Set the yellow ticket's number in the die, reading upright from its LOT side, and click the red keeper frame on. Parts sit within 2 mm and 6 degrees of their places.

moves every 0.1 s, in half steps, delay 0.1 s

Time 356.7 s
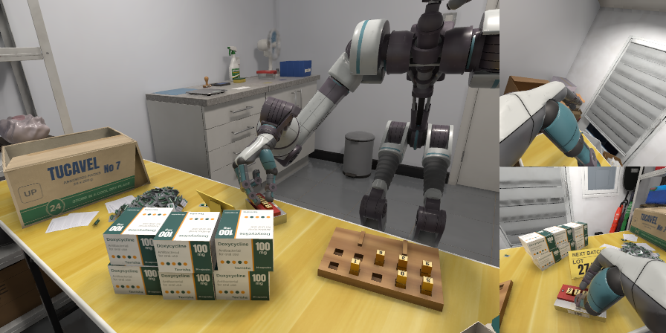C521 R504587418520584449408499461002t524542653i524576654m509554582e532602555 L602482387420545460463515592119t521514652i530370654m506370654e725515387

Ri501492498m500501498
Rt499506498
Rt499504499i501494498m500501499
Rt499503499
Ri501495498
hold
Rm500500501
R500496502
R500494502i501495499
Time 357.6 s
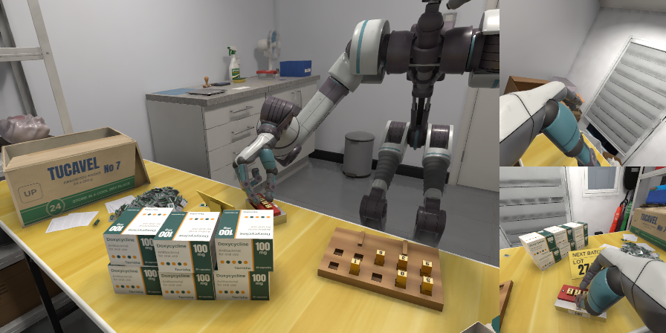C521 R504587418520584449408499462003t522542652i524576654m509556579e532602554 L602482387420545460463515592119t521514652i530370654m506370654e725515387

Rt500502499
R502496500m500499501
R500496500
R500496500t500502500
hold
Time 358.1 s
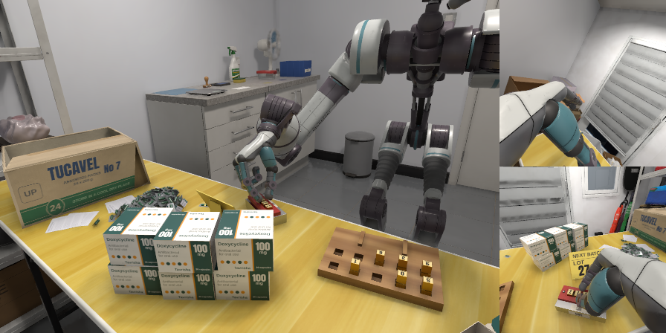C521 R504586418520584449408499461000t522544652i525572654m509555580e531602554 L602482387420545460463515592119t521514652i530370654m506370654e725515387

R500500500t499497502i499502502m499499513
Rt499500502i499500502
Rt499502501i500498501
Rt500505500i501494500m500501503
Rt500506500i501493500
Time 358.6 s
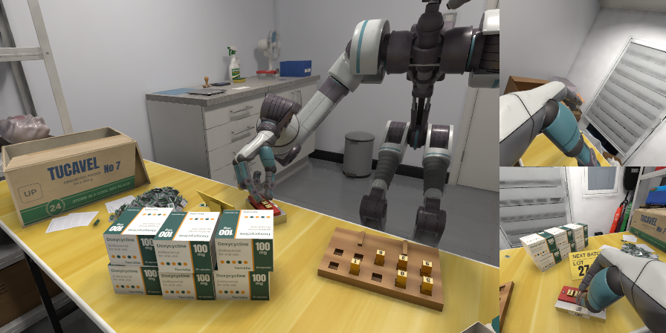C521 R504586418520584449408499461000t521545653i524571655m508554593e531601554 L602482387420545460463515592119t521514652i530370654m506370654e725515387

Rt500505500i501494500
Rt500503500
Rt500501499i500497499
R500502500t500496499i499503500
R500504500t500488500i498514501
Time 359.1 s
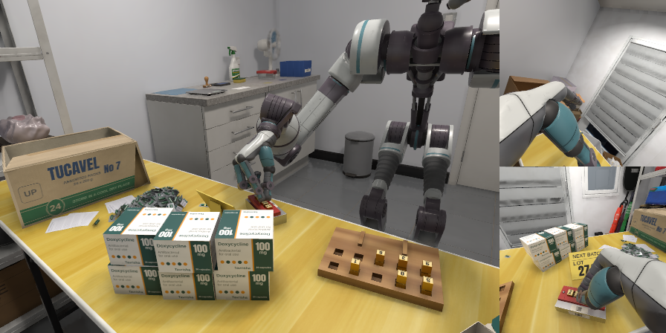C521 R504586418520584449408499461000t521547654i525564655m508554593e531601554 L602482387420545460463515592119t521514652i530370654m506370654e725515387

Rt500483500i497522501
R500500500t500500501i500505500
R500492500t500507500i501496499
R500482500t500506500i501495499
R500464502t500498499i499503499
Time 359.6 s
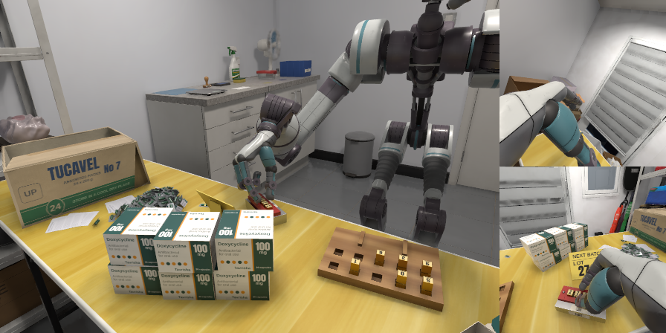C521 R504585418520584449408499461001t521542654i524573656m508554593e531601554 L602482387420545460463515592119t521514652i530370654m506370654e725515387

R502448507t500492499i499509499
R504428524t500489500i498511500
R508418541t500488500i499511500
R510418560t500488500i498511500
R513428571t500489500i499511500
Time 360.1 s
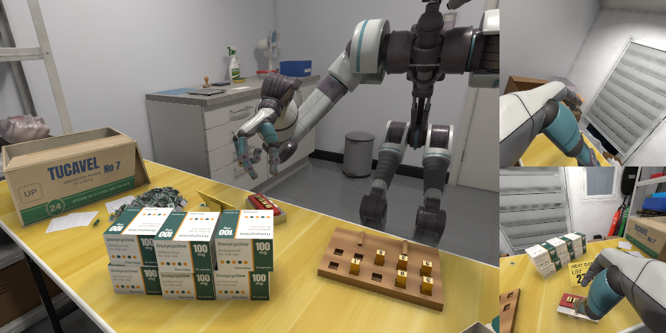C521 R505569424520584449408499462020t521530653i523586655m508554593e527597552 L602482387420545460463515592119t521514652i530370654m506370654e725515387

R511442569t500489500i499511500e475478535
R510454558t500492500
R508466541
R506478526i500502500
R503490513
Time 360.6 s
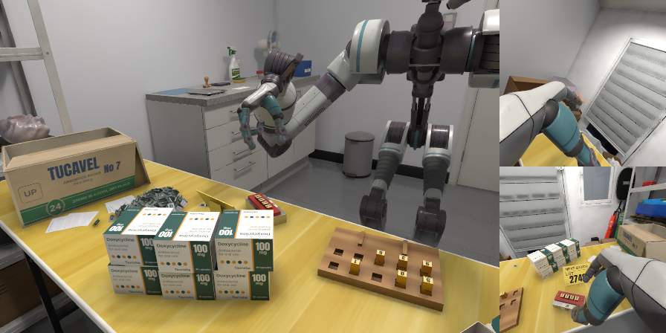C521 R508556438520583449408499462039t521517653i521598655m508554593e522593559 L602482387420545460463515592119t521514652i530370654m506370654e725515387

hold
hold
hold
hold
hold
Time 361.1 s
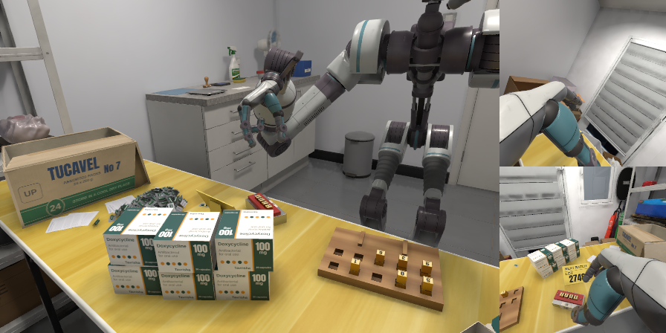C521 R508556439520584449408499462040t521517653i521599655m508554593e521592559 L602482387420545460463515592119t521514652i530370654m506370654e725515387

hold
hold
hold
hold
hold
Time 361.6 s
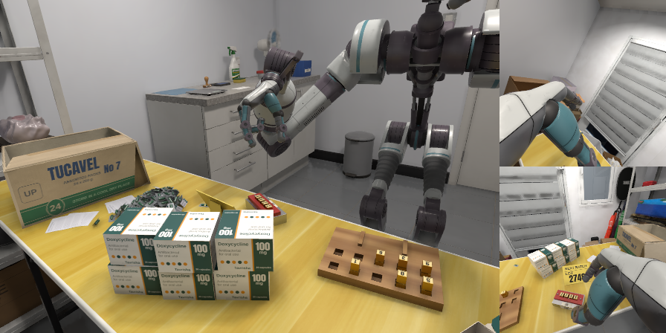C521 R508556439520584449408499462040t521517653i521599655m508554593e521592559 L602482387420545460463515592119t521514652i530370654m506370654e725515387

done
